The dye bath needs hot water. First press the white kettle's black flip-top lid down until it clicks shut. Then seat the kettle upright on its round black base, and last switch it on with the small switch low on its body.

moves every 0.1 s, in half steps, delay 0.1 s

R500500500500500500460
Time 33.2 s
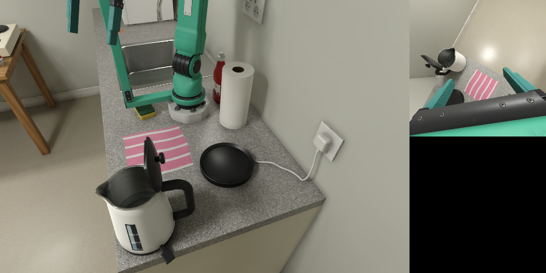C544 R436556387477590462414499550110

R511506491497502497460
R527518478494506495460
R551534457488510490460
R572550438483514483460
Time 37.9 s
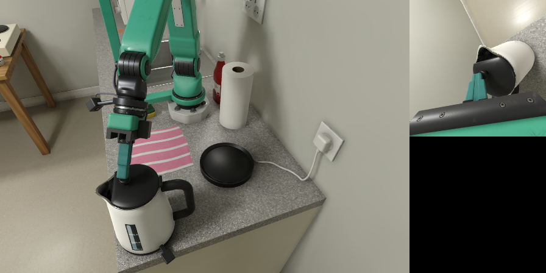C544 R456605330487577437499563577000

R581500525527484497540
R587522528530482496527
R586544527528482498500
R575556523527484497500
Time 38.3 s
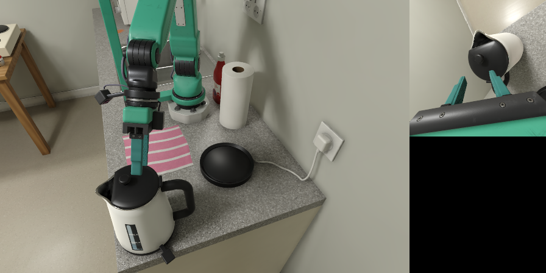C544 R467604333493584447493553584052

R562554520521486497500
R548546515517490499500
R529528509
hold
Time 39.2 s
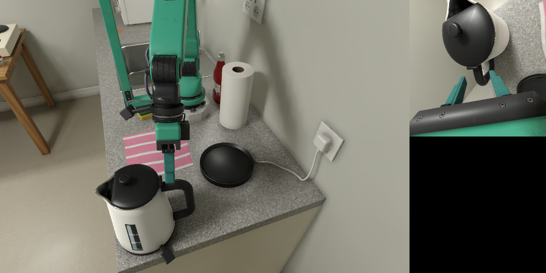C544 R479614337499592460485540591052

R500534484
R500556476
R501564472
R501568472
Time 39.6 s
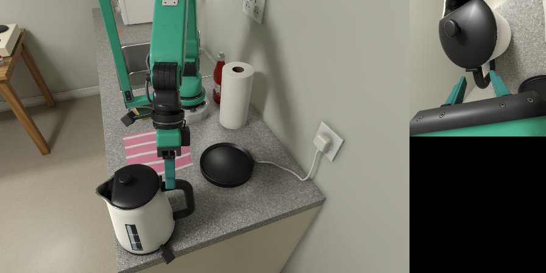C544 R479618335499592460486540591052

R501564472
R500554476
R499542480
R499526489
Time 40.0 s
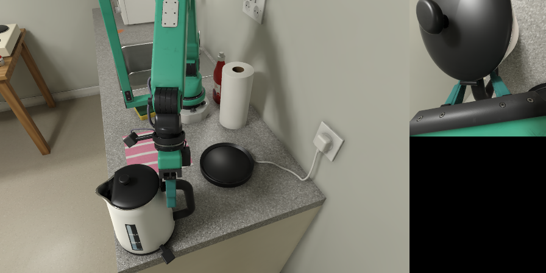C544 R479629331499592460486540591052

hold
hold
hold
R500500500500500500460
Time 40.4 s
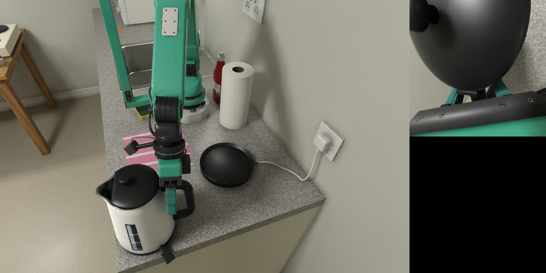C544 R479632329499591460486540591052

R500500500500500500460
R500500500500500500460
R500500500500500500460
hold
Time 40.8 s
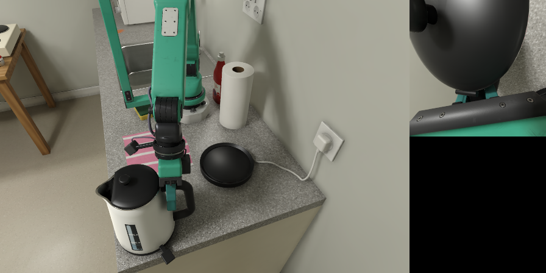C544 R479632329499592460486540591024

hold
hold
hold
R499484502499496502500
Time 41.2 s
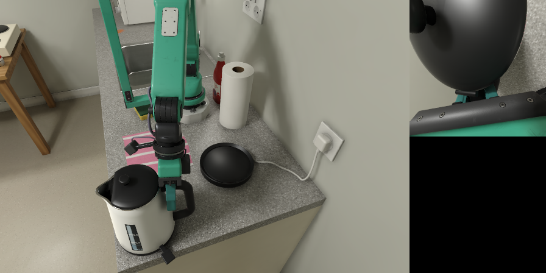C544 R479632329499592460487540591024

R499468504497492503500
R496448507498490506500
R488430505496490507500
R483428507495490506500
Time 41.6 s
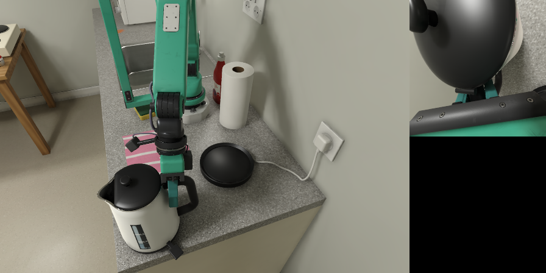C544 R481629331500592460484540590024

R470434504493490508500
R466442505
hold
hold
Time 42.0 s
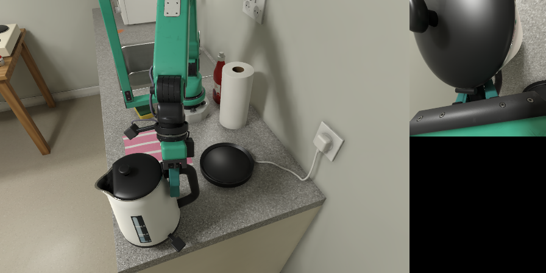C544 R482621332500591459479540589024

hold
R473488500498498506500
R470488501498498509500
R470488501
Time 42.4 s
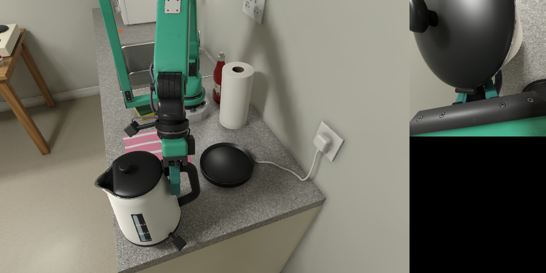C544 R482620331500591458479541589023

hold
R469490502499500510500
R475488510
R486486519499496510500
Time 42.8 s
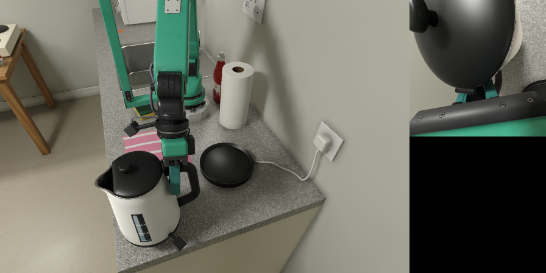C544 R482620331500591458478541588023

R501484538498494511500
R515484556499490510500
R528482572499488510500
R537480585499484510500
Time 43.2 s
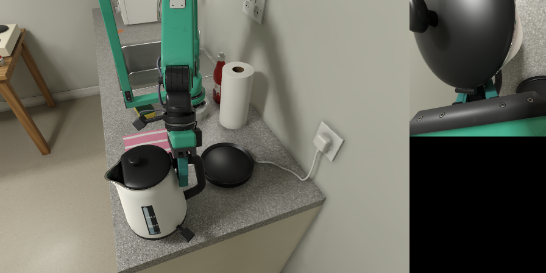C544 R487619338502590457474542587023

R540478591498482511500
R543480593498480511500
R543482591498478511500
R543484591498478511500
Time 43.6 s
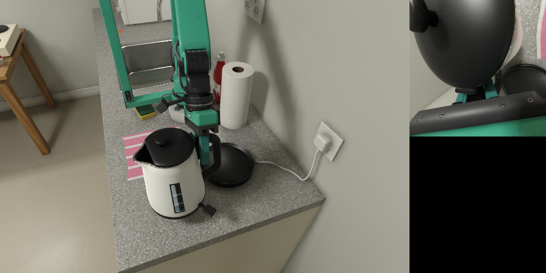C544 R499617353507590458465542584023

R543486588498476511500
R542490586498474511500
R541494584498474511500
R540498582496472510500
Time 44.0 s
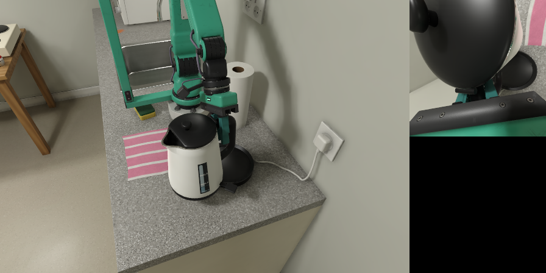C544 R512616369513591460453541578023

R540502579496472510500
R537506577495470512500
R535508573495468512500
R533510566495470512500
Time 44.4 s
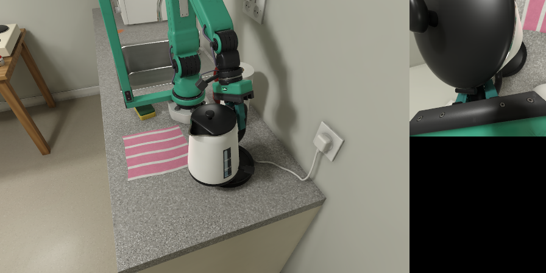C544 R524618384520591463441541569023

R525508554494472510500
R514506539494478510500
R500500518494486510500
hold
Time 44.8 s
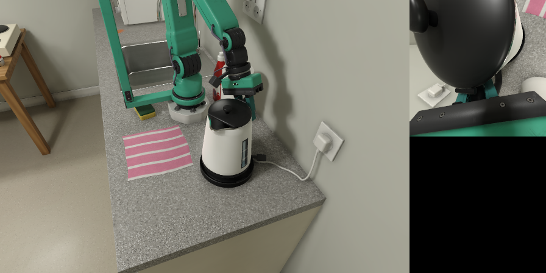C544 R532621396525591467430541559023

R479492490
R476490485492500509500
R476490485491500508500
R478490483489500506500
